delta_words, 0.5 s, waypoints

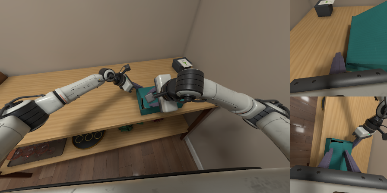R 29 375 299, -31 82 48, -18 -54 82, 45. L -26 473 473, 61 71 36, 51 0 -86, 0. Base. Head -4 50. Camera 508, 0 77 64, 100 0 0

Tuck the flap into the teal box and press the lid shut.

R left 6 down 12 away 25 tipaway 0 close 1 L right 1 near 1 B500500500
